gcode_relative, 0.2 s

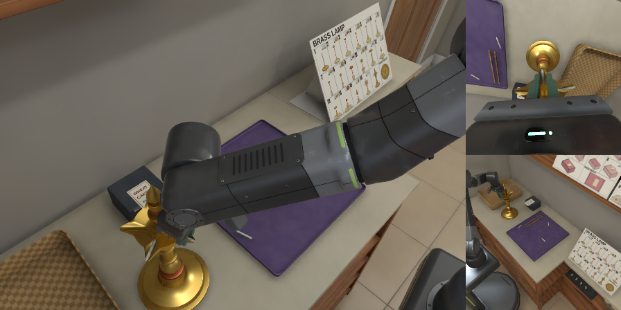R 550 263 257, 14 3 -99, -19 98 1, 13. Base. Camera 265 489 835, 43 -54 -72, -78 -63 1

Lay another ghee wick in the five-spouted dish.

G91 G1 X0.0 Y0.0 Z0.0 A0.0 B0.0 C0.0 S14.9
